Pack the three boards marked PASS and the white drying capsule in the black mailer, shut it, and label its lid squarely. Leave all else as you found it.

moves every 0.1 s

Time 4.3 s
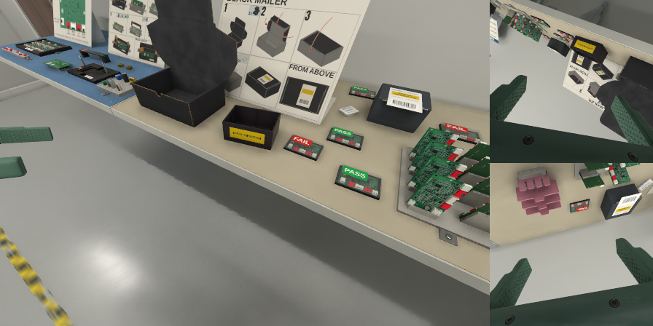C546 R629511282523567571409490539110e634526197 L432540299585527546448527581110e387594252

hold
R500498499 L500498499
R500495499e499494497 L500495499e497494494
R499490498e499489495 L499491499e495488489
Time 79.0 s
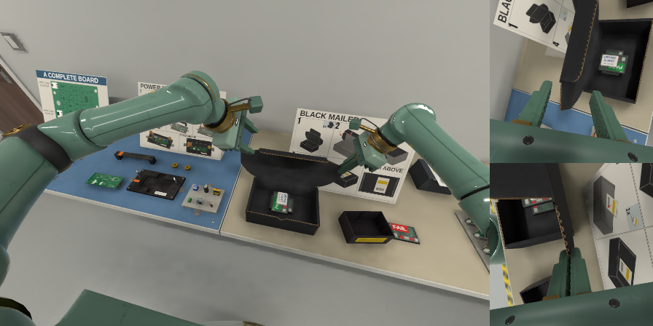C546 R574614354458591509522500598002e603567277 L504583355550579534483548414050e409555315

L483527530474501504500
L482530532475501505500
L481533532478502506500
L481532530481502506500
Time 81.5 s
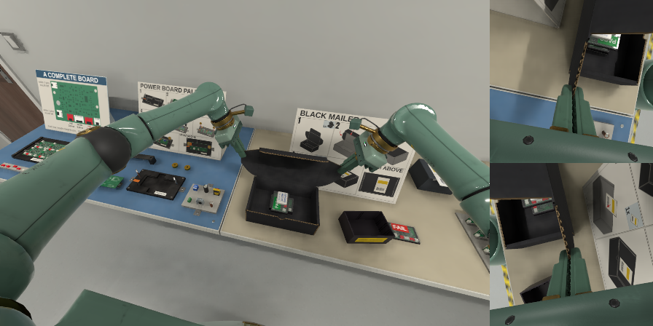C546 R574613354459591510525500597002e603567276 L498614372542590492480500402002e431561319

R497499491501519499500 L498500490500481500500
R495499488501523500500 L499500487500477500500
R495500488501524500500 L500500487500476500500
R494500490501524500500e512509481 L501500487500476500500
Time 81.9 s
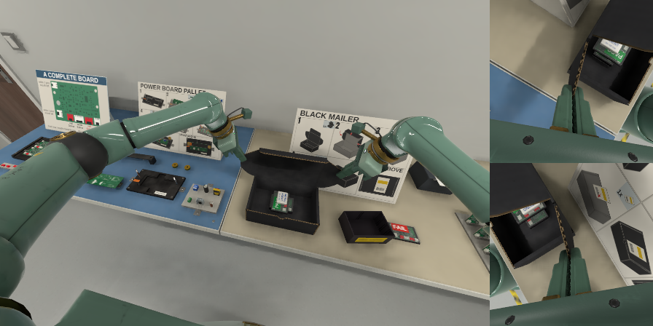C546 R572613349465590525557498582002e611571267 L498614367542590508515502401002e420562317

R493500491501524500500 L501501487500476499500
R492500490501524500500 L502501487501477499500
R491501490502524500500 L503501487501477499500
R491502491502524501500 L504502487501476499500
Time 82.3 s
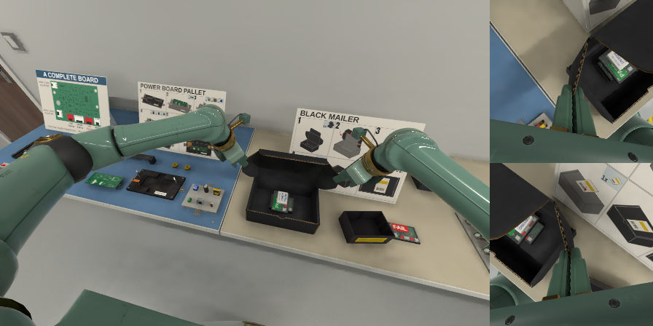C546 R569614346475589538580497560002e615574261 L499614363539589524545504411002e414562315

R490502492503523501500 L505502487501476498500
R490501493503523501500 L506503488501477498500
R489502493503524501500 L506503488501477498500
R488502494504524501500 L507504489502476497500
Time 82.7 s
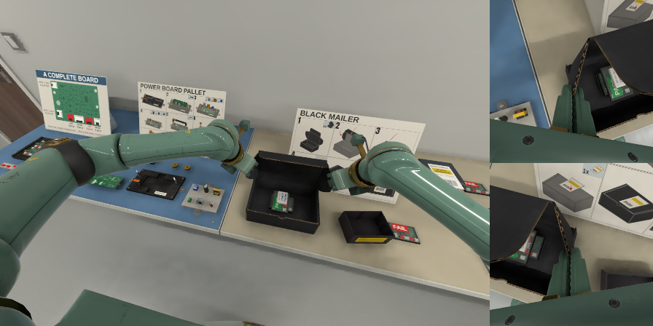C546 R564614342492586550597496523002e614577259 L502615357529586542577505437002e416564315

R488503494504524502500 L507504489502476496500
R488503495505523502500 L508504490502477496500
R488504496505523502500 L509505491502477496500
R488504497506523503500 L509505492503476495500
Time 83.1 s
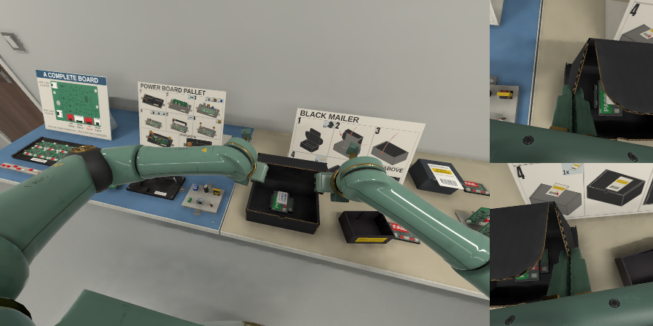C546 R559616340509582557599498487002e608583261 L505616353517582555595502468002e423569315

R489505497507521503500 L508506492504478494500
R492508493510513500500 L503510491508487494500e510514494
R495512489514504497500 L498514489513495495500e498516491
R497515487517500496500 L496517487516499495500e494520487
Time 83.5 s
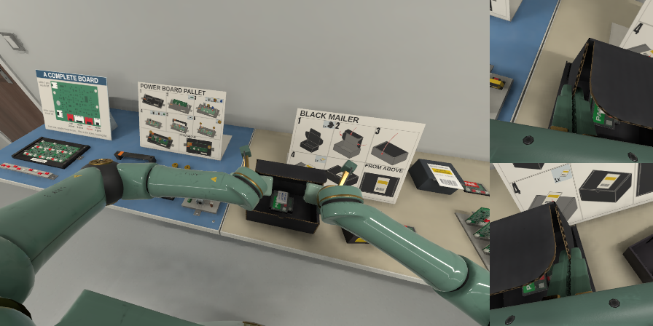C546 R555620337519569570596503472002e603590257 L507620349514569571599498483002e428576313

R498517487518500495500 L496518487518499496500e495522485
R498517488518500495500 L496518489517499496500
R498518490517500495500 L496518490517499495500
R499518492517500495500 L496519491517499495500
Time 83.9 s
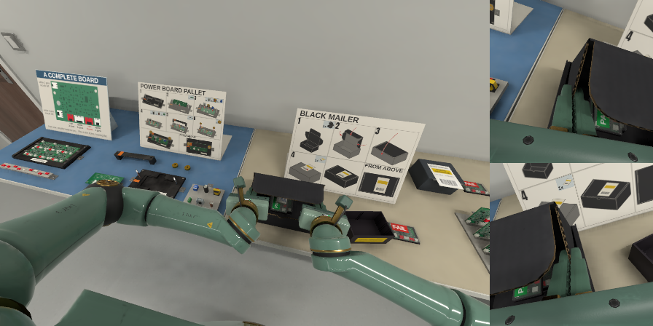C546 R554627333522546586596504473002e604595248 L506627345517545588598496483002e426585306

R500517493517501496500 L497519493516499496500
R500517494516501496500 L497518494515500496500e506515489
R500516495514500496500 L498517495514500497500e507513490
R500510497509500498500 L498511497508499498500
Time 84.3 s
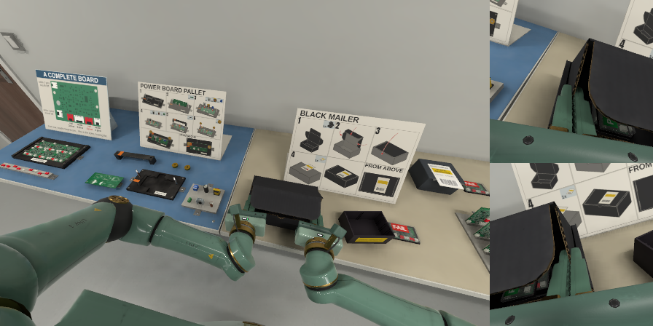C546 R554633330524523594597505474002e601599243 L505634342520522596598495481002e429592301

hold
R501501499499501500500
L499502500499500500500
hold
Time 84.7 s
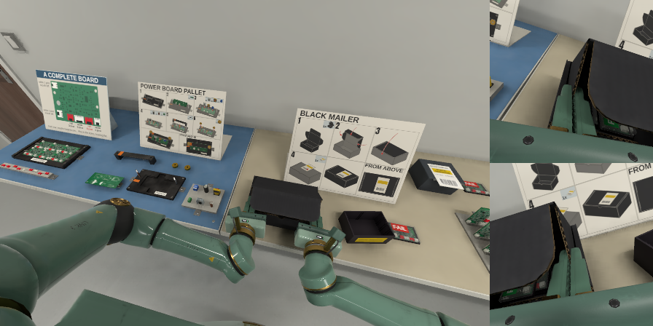C546 R554634330524522595597505474002e601600243 L505634342519521596598495481002e429593300

R501500500
L499502500499500500528
hold
L499501500
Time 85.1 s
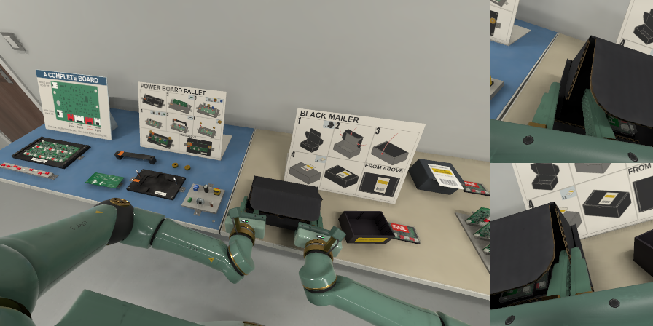C546 R554634330524522594596505474002e601600243 L505634342520522596598494481030e429593300

hold
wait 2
L499499497
L496495483
L492492470e489508489
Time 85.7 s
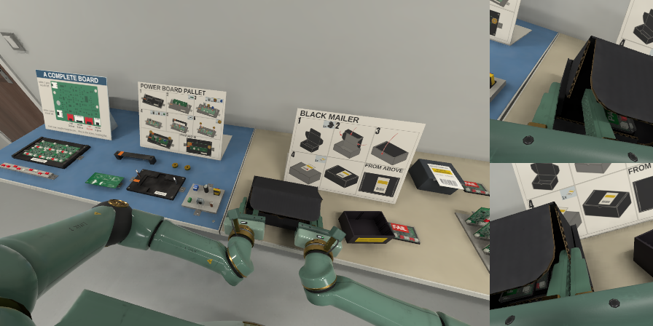C546 R554634330524522594596505474002e601600242 L504634339519522595598495481030e428594298

L481491479e481501493
L471490496499500500522e472490500
L466485509495502501500e463476509
L467478518491504503536e458462516
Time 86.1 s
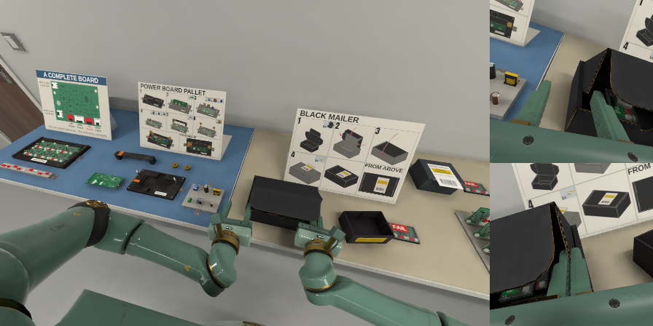C546 R554634330524522594596505474002e601600243 L493629335521526594598494480052e416589299

L474470524485507504500e459447520
L483465527480509505528e463437520
L490464528478511505500e470434516
L496466528478512505500e477437512
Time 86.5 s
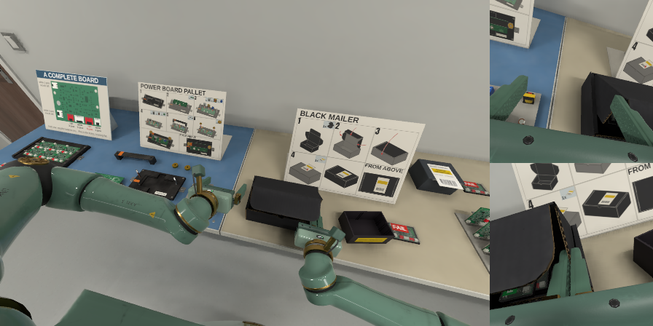C546 R554634330524522594596505474002e601600243 L485615347529551581595494469108e400564306

L503468530479514504500e489443510
L512470531480515503500
L523477531481516501500
L532487528481517500500
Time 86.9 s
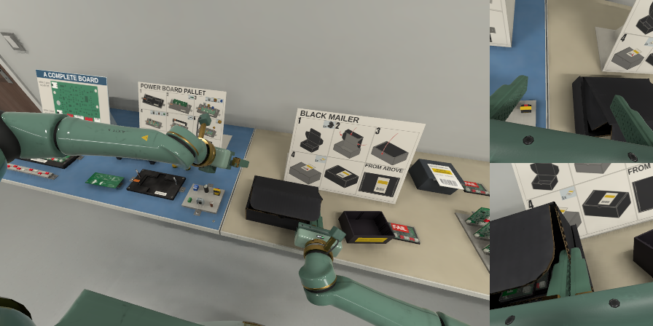C546 R554634330524522594596505474002e601600243 L489603360541574554587486452108e400543312

L537501521481517498500
L540513514482516496500
L541523508482515495500
L542529503482515495500
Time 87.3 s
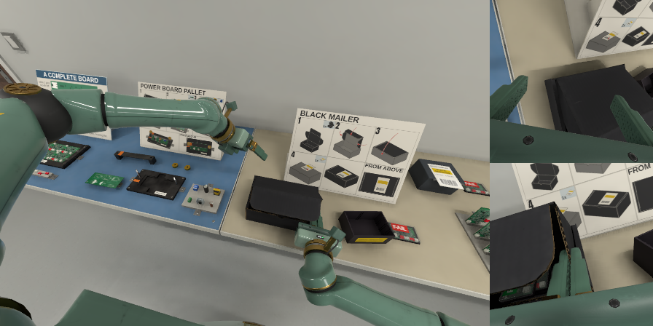C546 R554634330524522594596505474002e601600243 L504606367553581525574470440108e417542320

L541532499482515495500
L538532497483513495500
L526523496488509496500
L511511496
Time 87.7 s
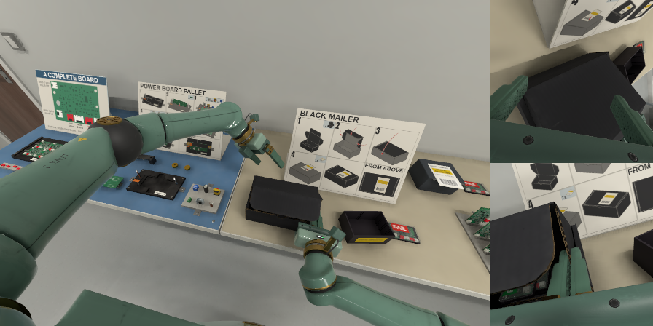C546 R554634330524522594596505474002e600600242 L521620367561579490557447437108e440558321

hold
hold
hold
hold
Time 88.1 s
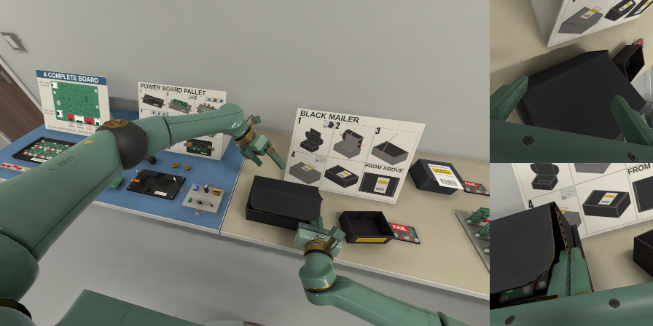C546 R554634330524522594596505474002e601600243 L522621366561579489557447437108e441558321

L505518502
L509533503500501500500
L507531496
L501521489
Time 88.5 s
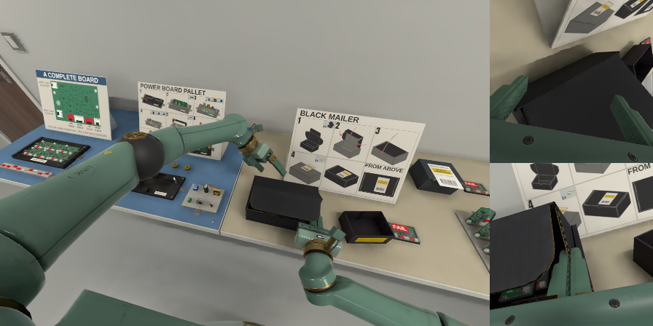C546 R554634330524522594596505474002e600600242 L524631366561578488556447437108e448564319

L497513489
R500501500500500500528 L497509493
hold
hold
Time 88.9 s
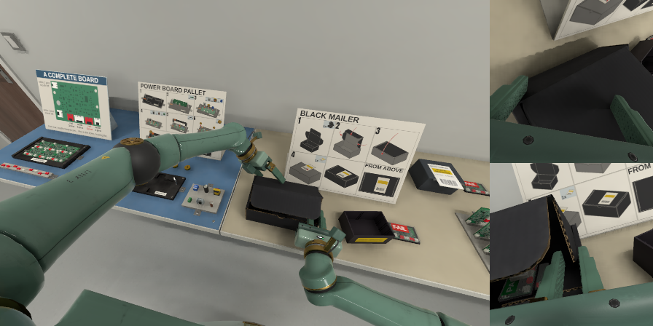C546 R554634330524522595596505474029e601600242 L523635363561579489557447437108e445567318

hold
hold
hold
R499498497 L500500499
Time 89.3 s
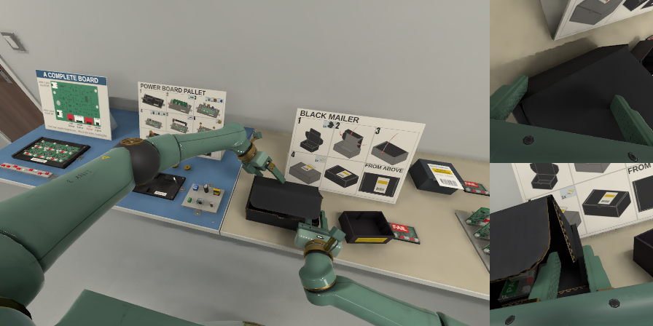C546 R554634330524522594596505474030e601600242 L523635363561578489557447437108e445567318

R495495482
R492492468499500500500e504503483
R495491467498499501500e509499484
R504491475495498502500
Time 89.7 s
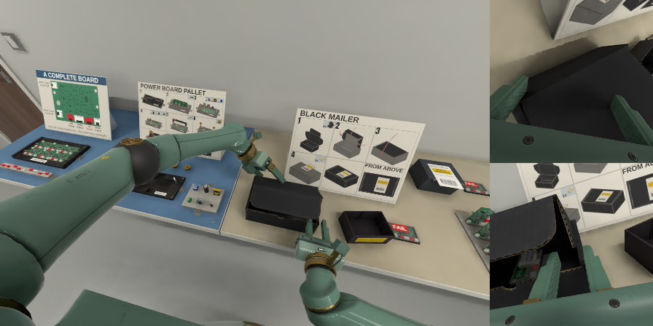C546 R552631320523524594597505475030e603600237 L523635363561578489557447437108e445567318

R520491488489495503500
R533489498483492505470
R537486502480491507500e549448499
R532484502479491508500
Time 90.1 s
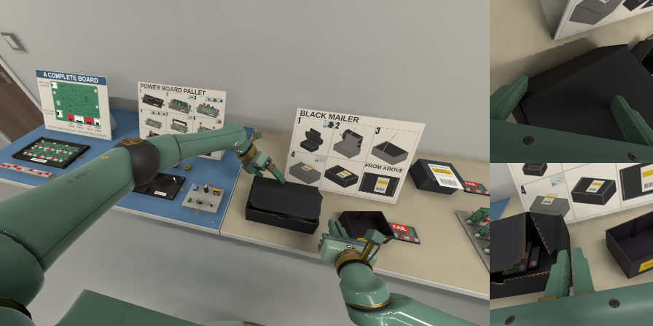C546 R562627317513543589598507482006e620585234 L523635363561578488557447437108e445567318

R517480502481491511500
R499475501483492514500
R477472500485494517500
R460471500487495518500e499488523
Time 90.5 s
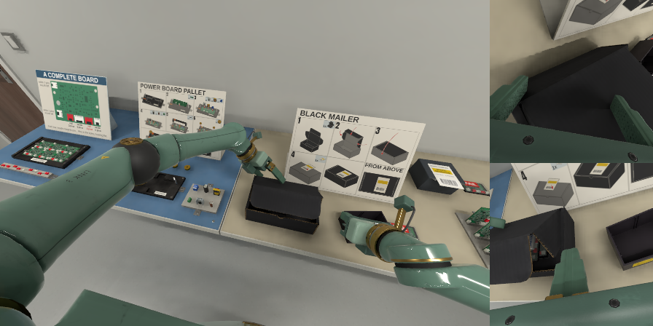C546 R564617317490567573597524491000e629569236 L523635363561578488557447437108e445567318

R451473500490497517500e491497531
R448476500492499515500e485505535
R447480501491500512500e478509541
R447484503489500508500e471506548
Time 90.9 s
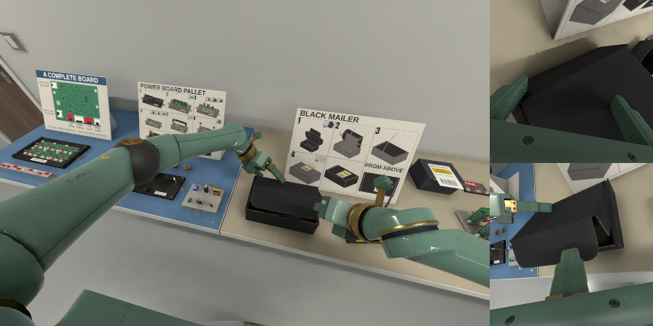C546 R542606317473573563590543489000e623571251 L523635363561578488557447437108e445567318

R448490506485499503500
R450495508482498499500
R456500508480498494500
R464505508480497491500
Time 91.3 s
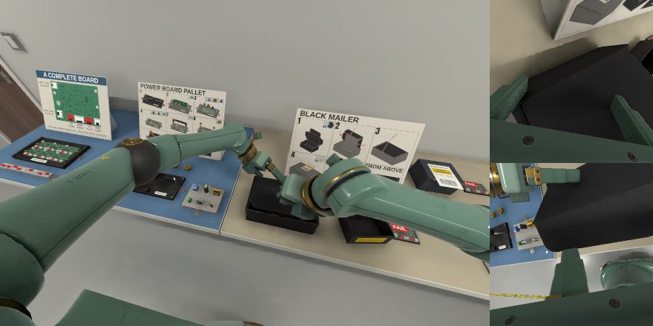C546 R521604320473587541591537480000e604568275 L523635363561578488557447437108e445567318

R472508509480496489500
R479509508482496489500
R488505504489497493500
hold
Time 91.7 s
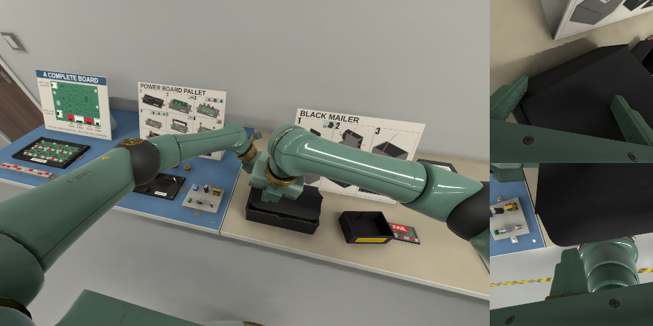C546 R512608323486597518596518478000e588561287 L523635363561578488557447437108e445567318

hold
hold
hold
R499500500
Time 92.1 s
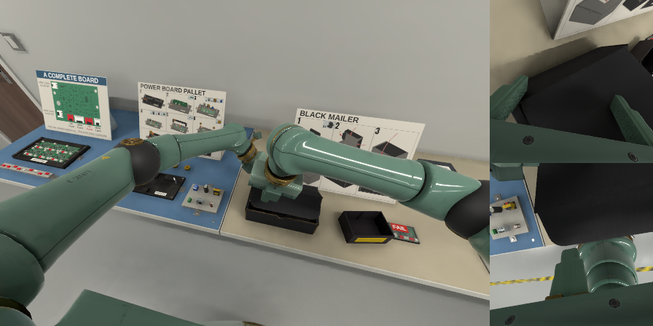C546 R512608323486597517596518478000e588561288 L523635363561578488557447437108e445567318

R499510501
R500528502
R501536504
R502531505
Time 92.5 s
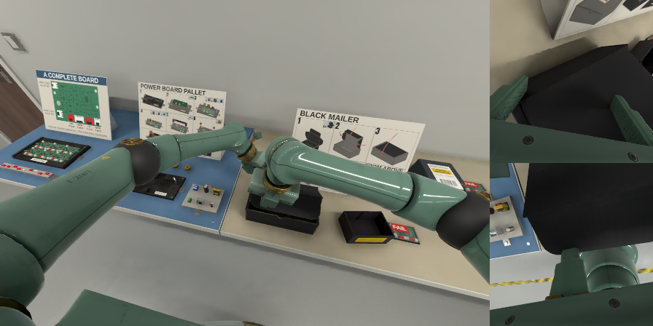C546 R512618325486597517596518478000e586567286 L523635363561578488557447437108e445567318

R502524507
R503520509
R504516513
R505511517500500499500
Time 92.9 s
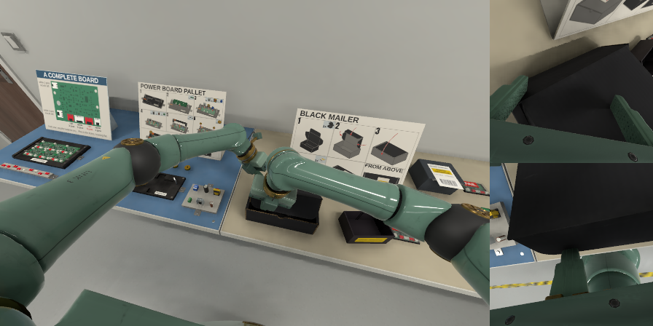C546 R513626328486597517596518478000e585572284 L523635363561579489557447437108e445567318

R504509515 L500502500
R501511506 L500507500
R500514499 L500511499
R500514497 L500512499
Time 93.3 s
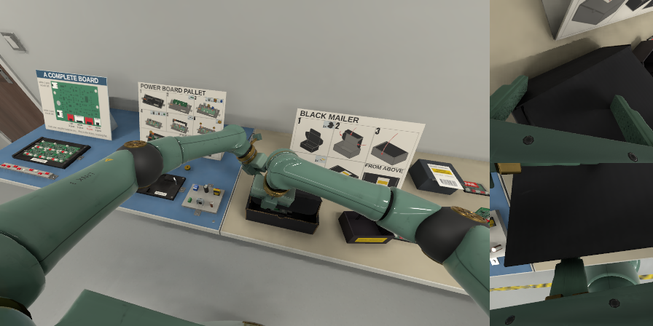C546 R514632332486598517596517478000e583574284 L523637363561578488557446437108e447568317

R500511498 L499511499
R500507498 L499512499
R499504496 L500511498500500502500
R499501495 L500509498501500504500
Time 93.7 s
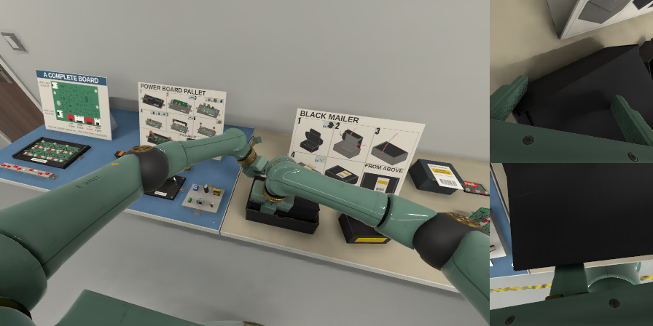C546 R513635331486598517596517478000e583577283 L523640364561578488557447437108e449570316

R499498493 L501509498502500505500
R498495490 L502510499502500505500
R498494488 L502509499501500505500
R496492484 L502508499501499506500
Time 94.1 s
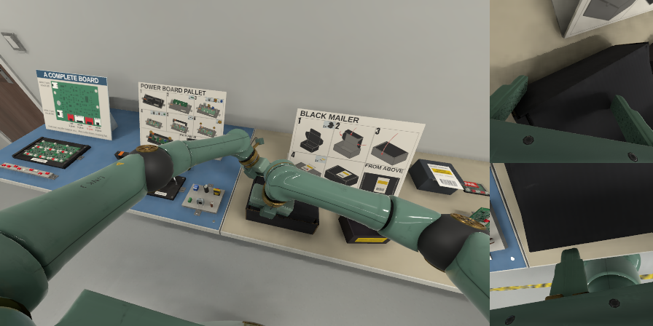C546 R513634327486598518596517478000e584576282 L523643363556582489559451436108e452570316

R496487483 L502507499501499505500
R497482485 L502507499502499505500
R498484490 L502507499502499505500
R499492496 L502507499
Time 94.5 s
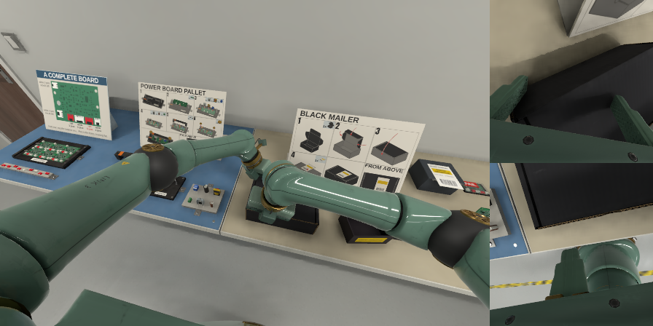C546 R511628321486597518596517478000e586574283 L524644364550586491563456435108e455569316

L502507499
R500500500
hold
hold
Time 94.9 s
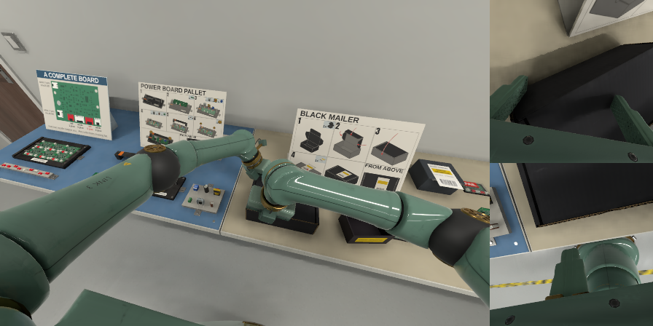C546 R511627320486598517596517478000e586574283 L524644364551585490562456436108e456569316

hold
hold
R501499500
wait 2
R501500500
hold
R501498500500500500540 L501504499
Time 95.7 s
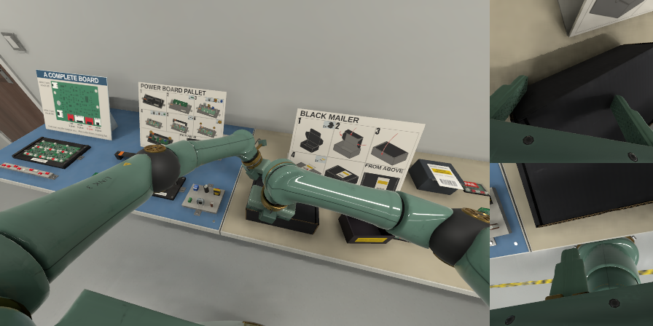C546 R511627320486598517596517478000e586573283 L524644364551585490562455436108e456569316

R501490500500500500540 L500494499e492491506
R500483500500499500538 L498481499e483482511
R500486499 L495466501
R499495499500500500500 L492457501500500501500
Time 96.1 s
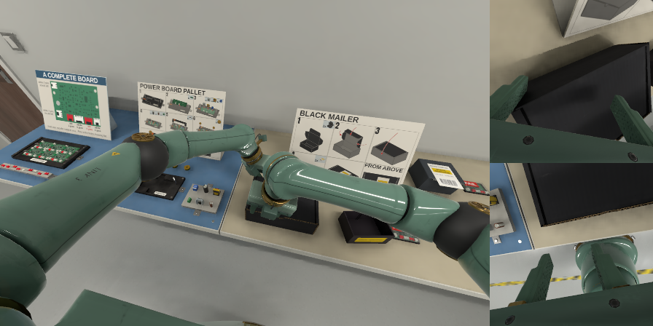C546 R511622320486598517596517479050e587570284 L523636363550586492563457436108e449563319

L494452500
L497451500500501500460
L499450500500501500460
L500453499500500500460e493471506
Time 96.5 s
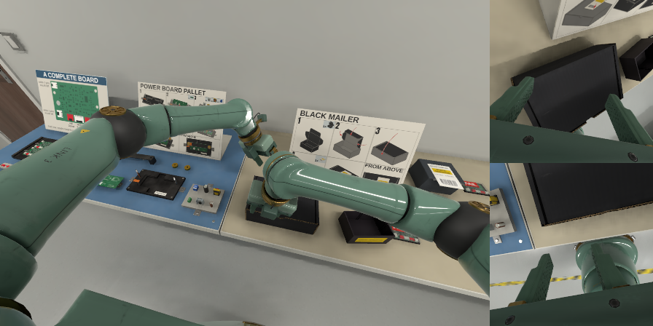C546 R511622320486598517596517479050e587570284 L521616364549587492563458435078e441551323

L501470499499500500460
L500490500499500500460
L500498500500500500460
L500499500500500500462
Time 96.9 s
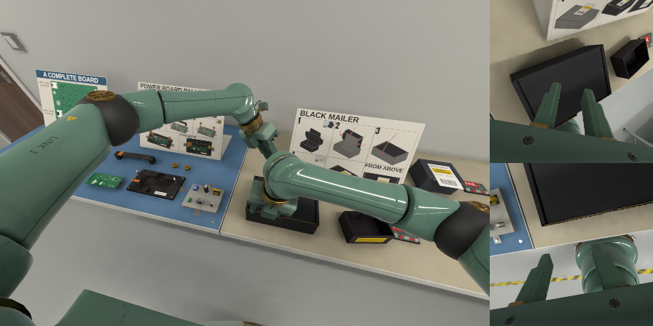C546 R511622320486598517596517479050e587570284 L522608364549587492564458436028e440545323

hold
L500500499
hold
hold
hold
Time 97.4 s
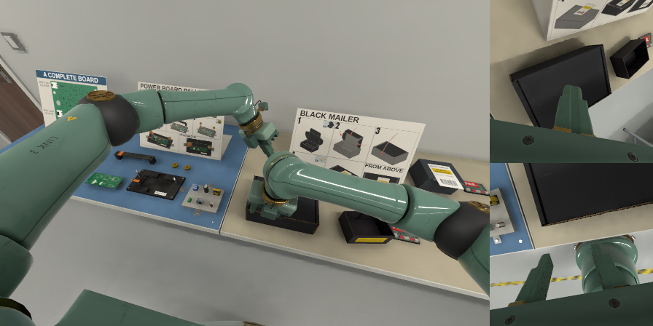C546 R511622320486598517596517479050e587570284 L522608364549587491564457436000e440545323

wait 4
B501499500
R500499499 B504497500
B508494500
R501500500 B512490500
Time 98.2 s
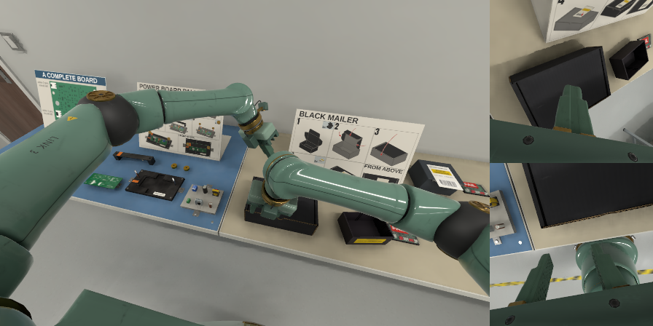C546 R511622320486598517596517479050e587570285 L522608364549586492564457436000e440546324

B516487500
B520485500
R500500500 B522483501
B523482501
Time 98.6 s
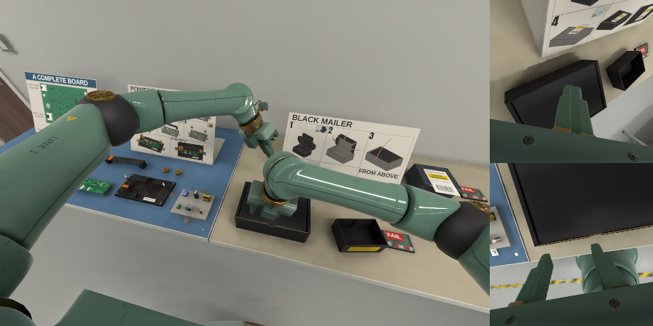C546 R511622320486598517596517479050e587570284 L522608364549587491564457436000e440545323

B524482500
B523482500
B522483500
B520485500
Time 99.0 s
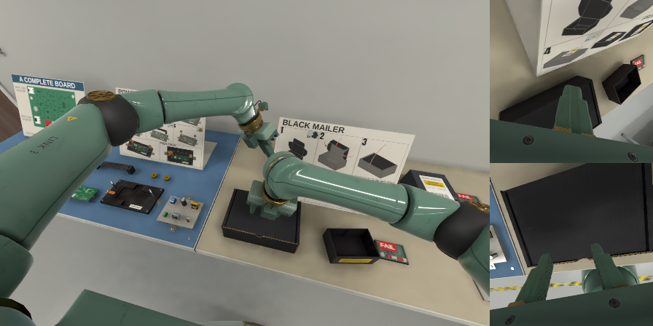C546 R511622320486598517596517479050e588570285 L522608364549587491564457436000e441545324

B517487500
B513490500
B509493500
hold
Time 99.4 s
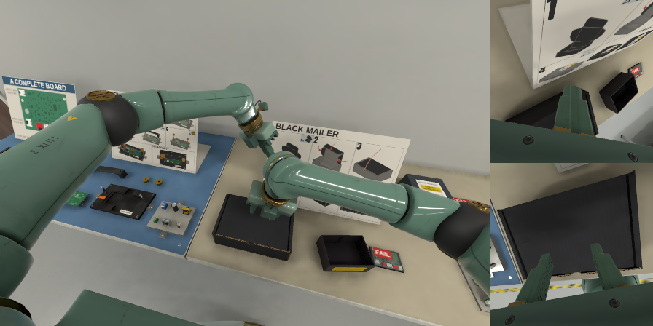C546 R511622320486598517596517479050e586570284 L521608364549587491564457436000e440545323

hold
hold
hold
hold
